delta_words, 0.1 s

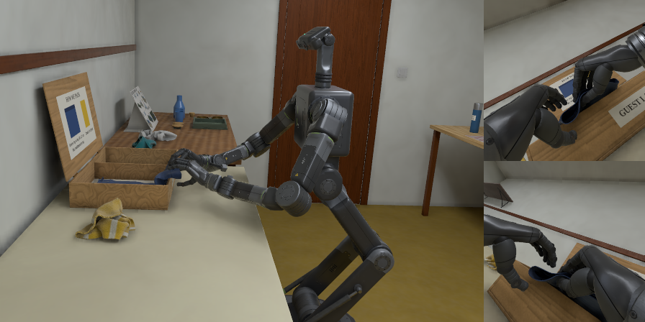R -243 504 1876, -66 41 -63, -29 -91 -28, 0, tips 15 38 124, 21 53 126, 3 50 126, -12 47 122, -27 49 110. L -227 521 1826, -87 41 29, 39 91 -13, 56, tips 15 -11 124, 21 -82 125, 4 -83 125, -13 -83 122, -28 -85 109. Base. Camera 1447, 1 24 97, 100 -5 0

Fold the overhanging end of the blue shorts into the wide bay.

R right 0t506542475i497472486m503487492r500500500l500500500 L left 9 away 3 tipaway 0 open 1t500500500i500500500m500500500r500500500l500500500 B500500500
